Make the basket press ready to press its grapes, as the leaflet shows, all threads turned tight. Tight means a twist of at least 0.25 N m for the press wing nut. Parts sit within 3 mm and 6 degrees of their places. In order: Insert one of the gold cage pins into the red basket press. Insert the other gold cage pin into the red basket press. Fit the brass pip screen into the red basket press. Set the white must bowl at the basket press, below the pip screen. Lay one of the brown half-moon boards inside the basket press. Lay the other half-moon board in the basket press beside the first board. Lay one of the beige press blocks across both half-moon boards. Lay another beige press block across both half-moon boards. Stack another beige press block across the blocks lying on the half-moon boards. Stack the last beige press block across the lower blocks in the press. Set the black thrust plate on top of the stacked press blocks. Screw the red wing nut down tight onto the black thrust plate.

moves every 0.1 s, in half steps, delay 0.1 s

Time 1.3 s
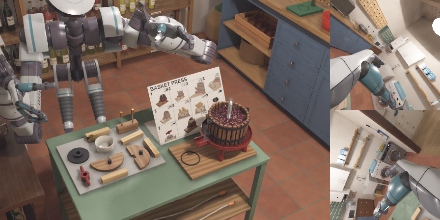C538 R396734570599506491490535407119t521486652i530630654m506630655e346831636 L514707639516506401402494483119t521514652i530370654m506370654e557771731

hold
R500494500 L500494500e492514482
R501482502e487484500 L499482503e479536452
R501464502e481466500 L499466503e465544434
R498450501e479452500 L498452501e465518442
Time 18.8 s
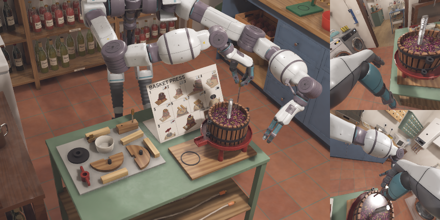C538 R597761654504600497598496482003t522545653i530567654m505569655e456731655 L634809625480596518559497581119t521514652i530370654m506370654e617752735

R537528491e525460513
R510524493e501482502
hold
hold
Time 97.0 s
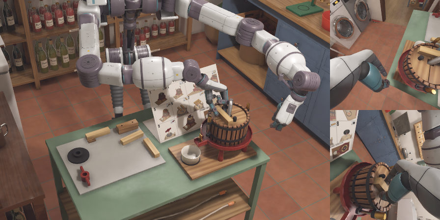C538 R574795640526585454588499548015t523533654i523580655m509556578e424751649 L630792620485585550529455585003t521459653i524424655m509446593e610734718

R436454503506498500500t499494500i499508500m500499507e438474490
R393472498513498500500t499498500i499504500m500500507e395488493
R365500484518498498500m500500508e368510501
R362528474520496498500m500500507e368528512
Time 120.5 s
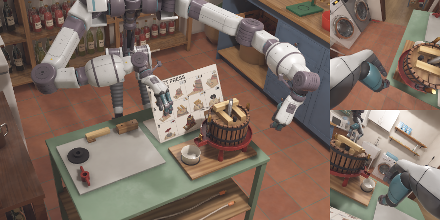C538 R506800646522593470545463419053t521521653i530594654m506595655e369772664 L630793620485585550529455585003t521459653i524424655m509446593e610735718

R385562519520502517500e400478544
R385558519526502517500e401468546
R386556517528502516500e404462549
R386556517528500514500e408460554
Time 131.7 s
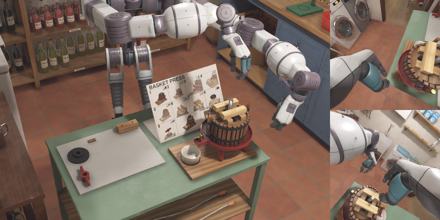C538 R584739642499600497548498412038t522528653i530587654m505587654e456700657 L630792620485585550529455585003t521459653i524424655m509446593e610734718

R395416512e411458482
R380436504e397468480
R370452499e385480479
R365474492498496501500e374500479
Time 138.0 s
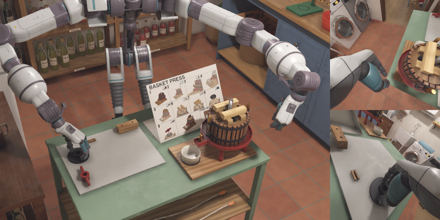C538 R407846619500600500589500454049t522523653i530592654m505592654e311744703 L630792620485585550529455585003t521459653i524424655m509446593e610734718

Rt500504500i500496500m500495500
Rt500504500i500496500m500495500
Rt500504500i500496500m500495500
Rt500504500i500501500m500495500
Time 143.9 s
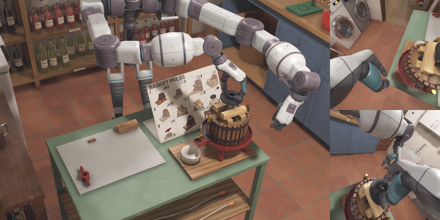C538 R584770641500600500589500454034t521530653i530585655m506584655e445726650 L630792620485585550529455585003t521459653i524424655m509446593e610734718

R499498496
R499504498
R500506500
R498506501
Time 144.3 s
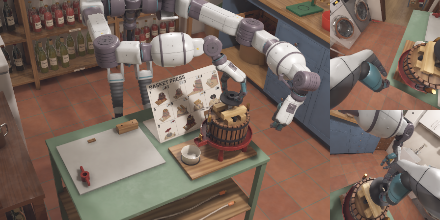C538 R584770640500600499589500454034t522530653i530585654m506584655e445726650 L630792620485585550529455585003t521459653i524424655m509446593e610734718

R499506503
R499502503
hold
R500496500
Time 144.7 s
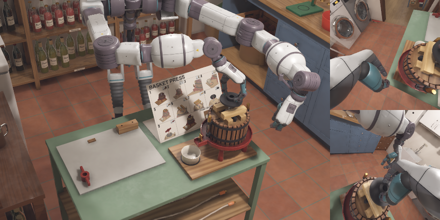C538 R584772640500600499589500454034t522530653i530585654m506584655e445727650 L630792620485585550529455585003t521459653i524424655m509446593e610734718

hold
hold
R498508501
R498520501
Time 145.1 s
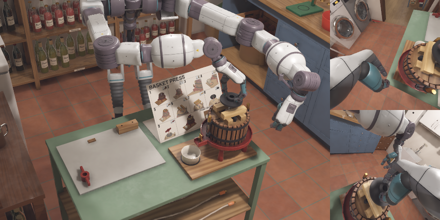C538 R584772640500600499589500454034t522530653i530585654m506584655e445727650 L630792620485585550529455585003t521459653i524424655m509446593e610734718

R498530501e496512499
R501528502499500498500e497510499
R501524502
R501518502
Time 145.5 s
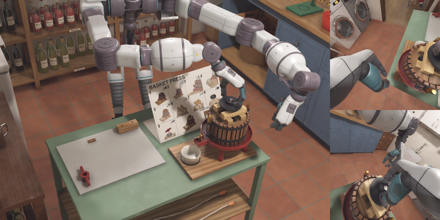C538 R584778640500600499589499454034t522530653i530585654m506584655e444729650 L630792620485585550529455585003t521459653i524424655m509446593e610734718

R500508500
R500504500
hold
hold
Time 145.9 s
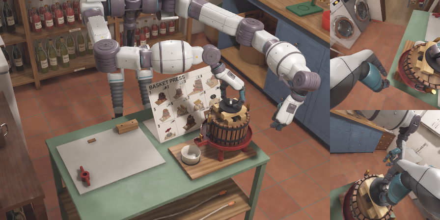C538 R584781640501600499589499454034t522530653i530585654m506583654e444731650 L630792620485585550529455585003t521459653i524424655m509446593e610734718

R498504501t502519496i499487497m500493498
Rt501507499i500496499m500498499
Rt500499500i500501500m500501500
R500502500
R500500500t500499500m500501500
R500494500t500499500i500501500
R497470499t500497500i500503500m500503500
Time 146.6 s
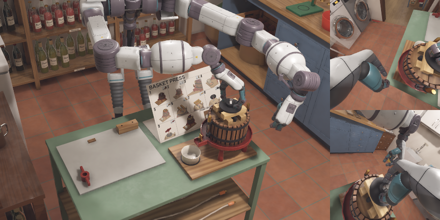C538 R584781640501600499589499454038t522528653i530587655m505586655e444731650 L630792620485585550529455585003t521459653i524424655m509446593e610734718

R492446494t500493500i500507500m501509500
R467436475t500491500i500510500m501512500e472464492
R437452453t500490500i500511500m500512500e443472486
R408476432i499507500e414490481
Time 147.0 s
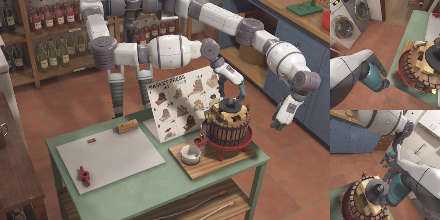C538 R580771637500600499589499454055t522521653i530595655m506596655e442727650 L631792620485585550529455585003t521459653i524424655m509446593e610734718

R391502427m500503500e398508482
R382524426t500499500e391520486
R382528432e391522492
R380536439e390526497
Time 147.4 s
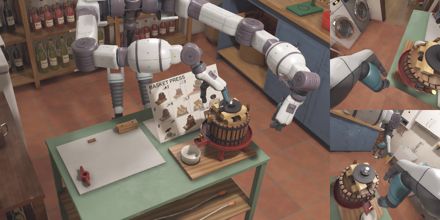C538 R558772622501600498589498454065t522516653i529600655m506600655e423727646 L630792619485585550529455585003t521459653i524424655m509446593e610734718

R380542443e389528501
R378542446e391526507
R378544450e393524513
R377548455498498501500e393526519
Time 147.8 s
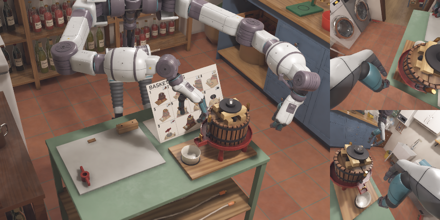C538 R534780611501600498589499454064t522516653i529600655m506600655e400733646 L630792620485585550529455585003t521459653i524424655m509446593e610734718

R376550457496492499500e391530526
R375548462488486495500e383534534
R374550466480482490500e373536544
R372556471472478486500e367540556
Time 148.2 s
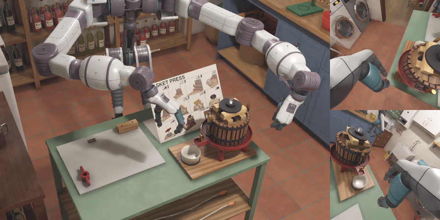C538 R510790602503600492592494460064t522516653i529600655m506600655e378738651 L630792620485585550529455585003t521459653i524424655m509446593e610734718

R370554472466476484500e366540567
R370552474462474487500e374532573
R371556477465474490500e389526573
R373556477474472496500e411516563
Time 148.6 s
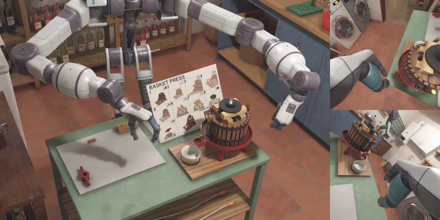C538 R484800596516594471595478480064t522516653i529600655m506600655e351746664 L630792620485585550529455585003t521459653i524424655m509446593e610734718

R374556472484472503500
R376556472500472513500
R378556471515472521500
R380556471527472525500e509504495
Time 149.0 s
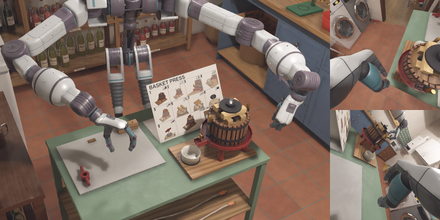C538 R459811591519592467598480501064t522516653i529600655m506600655e336749675 L630792620485585550529455585003t521459653i524424655m509446593e610734718

R382556472534472527500e527500479
R385558473536474527500e539500469
R387562474533476525500e544508467
R399562477525480519500e544512472
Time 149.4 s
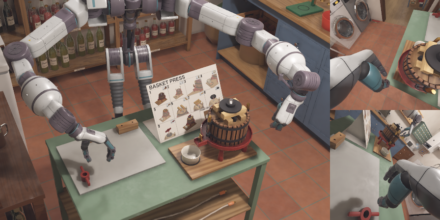C538 R434824586507599489598495517064t522516653i529600655m506600655e339751673 L630792620485585550529455585003t521459653i524424655m509446593e610734718

R417562482517484514500e537516478
R451558490511490509500e531518486
R480554498e524520488
R500530500
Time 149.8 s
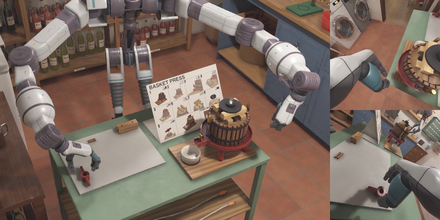C538 R419836584501600500597499526064t522516653i529600655m506600655e346754670 L630793620485585550529455585003t521459653i524424655m509446593e610734718

hold
hold
hold
hold
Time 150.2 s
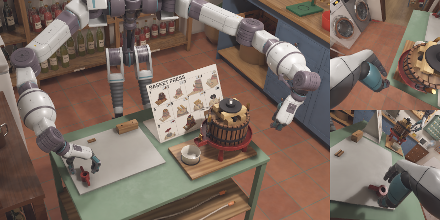C538 R419838584500600500597500526064t522516653i529600655m506600655e347756669 L630792620485585550529455585003t521459653i524424655m509446593e610734718

hold
hold
R502500499
R502500499
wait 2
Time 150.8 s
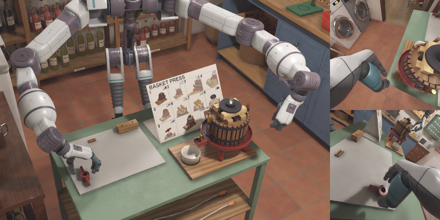C538 R419839584499600500597500526064t522516653i529600655m506600655e347756669 L630792620485585550529455585003t521459653i524424655m509446593e610734718

R501514497t500504500i500497500m500496500
R503530497t500505500i500495500m500495500
R504538499500502500500t500505500m500495500
R502532499t500504500i500495500m500495500
R499522498t500504500i500495500m500495500
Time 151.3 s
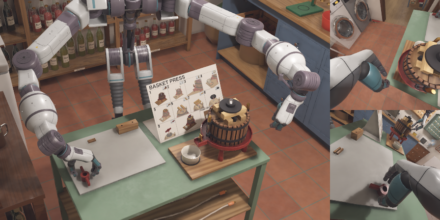C538 R420843583500600500597500526056t522520653i529596655m506596655e349758668 L630792620485585550529455585003t521459653i524424655m509446593e610734718

R498516501i500495500m500494500
R500508500t500504500i500494500m500494500
Rt500504500i500494500m500494500
Ri501494500m500494500
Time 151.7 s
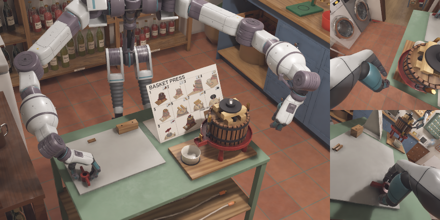C538 R420847583500600500597500525046t522524653i529590655m506589655e350760669 L630792620485585550529455585003t521459653i524424655m509446593e610734718

Rt499504500i501494500m500494500
Rt499504500i500494500m500494500
Rt500504500i500499500m500499500
Rt500501500
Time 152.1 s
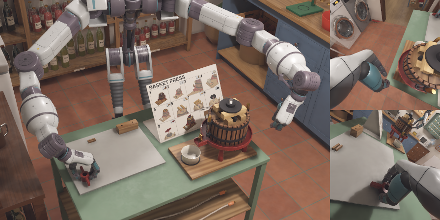C538 R420847583500600500597500525035t521528653i530583655m506583655e350760668 L630792620485585550529455585003t521459653i524424655m509446593e610734718

Rt501510498i500492498m500496498
Rt502520495i499485496m500491497
Rt502526493i499480494m500489496
Ri499482494
R503490501t502526493i500481495m501490497
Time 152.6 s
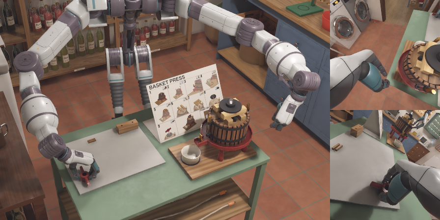C538 R420847583500600500597500525030t522531653i530581655m506581654e350760668 L630792620485585550529455585003t521459653i524424655m509446593e610734718

R507474502
R530456509e491476499
R567448521497500499500e494474495
R600444532495500497500e497478497
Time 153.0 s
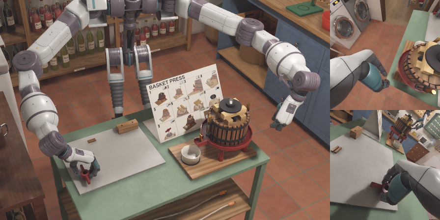C538 R422843584500600500597501525030t521530653i531580655m506580655e349758668 L630792619485585550529455585003t521459653i524424655m509446593e610734718

R614442538492502494500e495484497
R616440541487502492500e490486501
R616440543481502487500e489488504
R617438545479502486500e490488503
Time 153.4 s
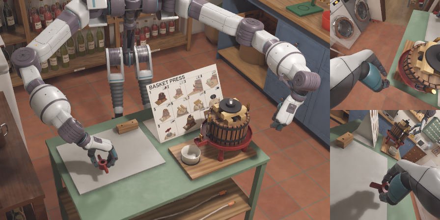C538 R444832591502600494597499524030t521530653i531580655m506580655e348754668 L631793620485585550529455585003t521459653i524424655m509446593e610734718

R615438546476502484500e494490502
R615440548476500484500e501492497
R617438545478500484500e510490491
R617438545483502486500e524486482
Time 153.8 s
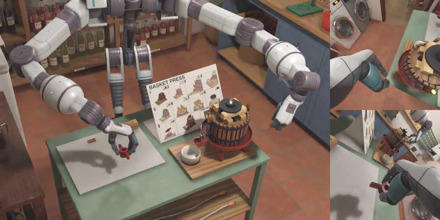C538 R467820599511597478597494524030t521530653i531580655m506580655e347752668 L630792620485585550529455585003t521459653i524424655m509446593e610734718

R617438545488502489500e536484474
R616434543e552478465
R616436543501500497500e568476458
R618436541507502502500e584470453
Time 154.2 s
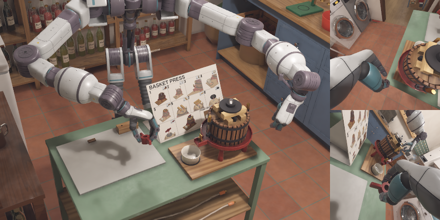C538 R491807607517594470597490523030t521530653i531580655m506580655e355748662 L630792620485585550529455585003t521459653i524424655m509446593e610734718

R619432538514502506500e600464450
R619434538520502510500e612460450
R617434539523502514500e622460455
R619434538523502514500e628458462
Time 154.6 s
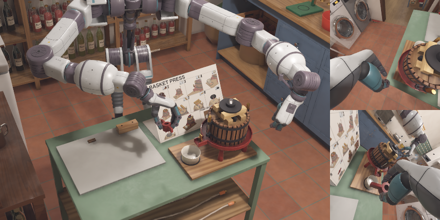C538 R514795616513597478597492521030t521530653i531580655m506580655e374741653 L630792620485585550529455585003t521459653i524424655m509446593e610734718

R619432538523502512500e631456471
R618436541520502510500e631458478
R618434541516502510500e628458487
R618440543511502507500e626462494
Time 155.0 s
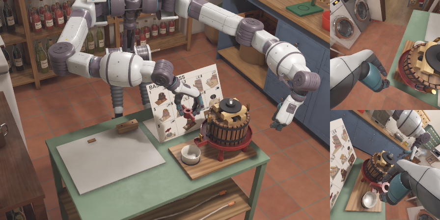C538 R537782624504600494598498519030t521530653i531580655m506580655e400733647 L630792620485585550529455585003t521459653i524424655m509446593e610734718

R620438542505502503500e618460501
R620442542502500499500t503527492e618462507
R620450542e617468514
R615460539e613472519
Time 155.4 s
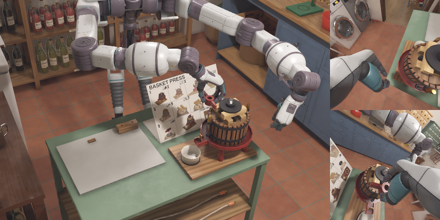C538 R561771633500600500598500518030t521530653i531580655m506580655e425726646 L630793620485585550529455585003t521459653i524424655m509446593e610734718

R605478534e601482523
R576500522e575496518
R541520510e541508510
R511528501
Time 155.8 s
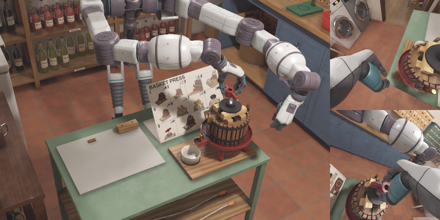C538 R582766640499600500598500518030t521531653i531580655m506580655e446722651 L631792620485585550529455585003t521459653i524424655m509446593e610734718

hold
hold
hold
R501500502500500500500
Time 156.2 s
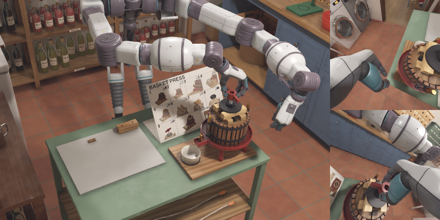C538 R583770640500600500598500518030t521530653i531580655m506580655e447724651 L630792619485585550529455585003t521459653i524424655m509446593e610734718

hold
hold
hold
R498498501
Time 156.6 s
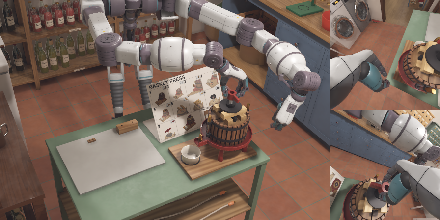C538 R584770640500600500598500518030t521530653i531580655m506580655e447724651 L631792620485585550529455585003t521459653i524424655m509446593e610734718

hold
hold
hold
R500500500
R502504499
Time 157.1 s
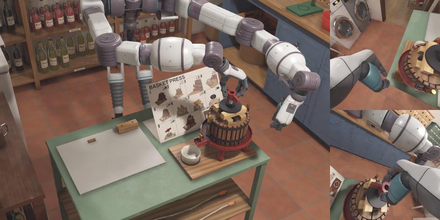C538 R583770640500600500598500518030t521530653i531580655m506580655e447724651 L630792620485585550529455585003t521459653i524424655m509446593e610734718

R502506499
R502506499
R502506499
R500506500
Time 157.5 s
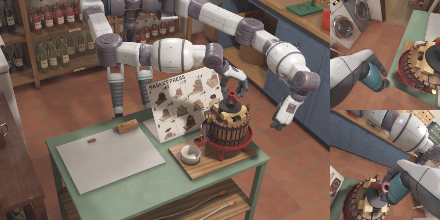C538 R584771640500600500598500518030t521530653i531580655m506580655e447725651 L630792620485585550529455585003t521459653i524424655m509446593e610734718

R500504500
R500504500
R500502500t504527492i498482493
R500504500
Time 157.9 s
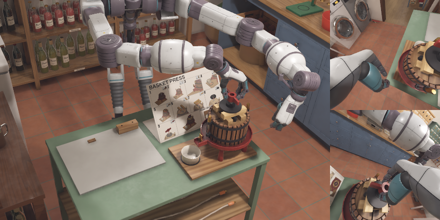C538 R584773640500600500598500518030t521530653i531580655m506580655e447726651 L630792620485585550529455585003t521459653i524424655m509446593e610734718

R500498500
hold
hold
hold
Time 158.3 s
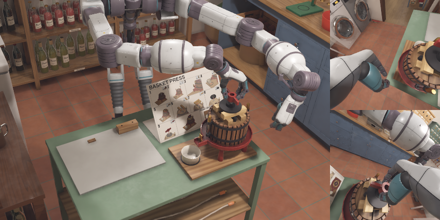C538 R584773640500600500598500518030t522530653i529581655m506580655e447726651 L630792620485585550529455585003t521459653i524424655m509446593e610734718

hold
hold
R500498500500524500500
R499498498501548502500
R499498498500566500500
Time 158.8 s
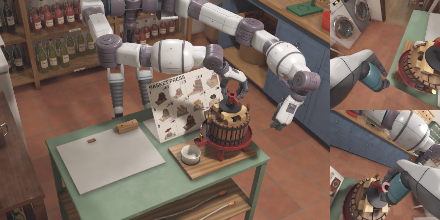C538 R584773640500600500599500513030t522530653i529581654m506580655e446725651 L630792620485585550529455585003t521459653i524424655m509446593e610734718

R499500498500572500500e487464498
R499500498500576500500e500502500
R499500498500582500500t501526492i500481494e516512503
R499500496498580501500
